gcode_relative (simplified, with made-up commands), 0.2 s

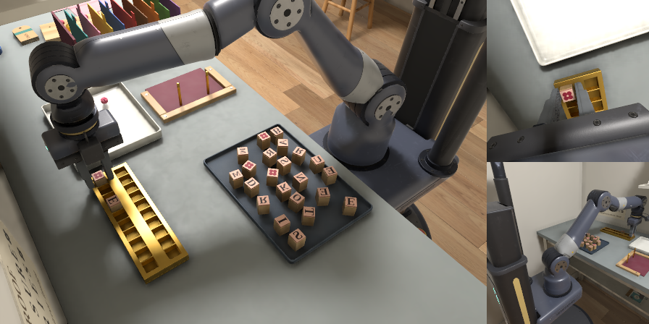R 641 -118 828, 0 1 -100, -100 1 0, 26. Base. Camera 706 423 1390, -39 -55 -74, -82 58 0

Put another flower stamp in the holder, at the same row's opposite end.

G91 G1 X1.0 Y0.1 Z5.2 A0.0 B0.0 C0.0 S34.1
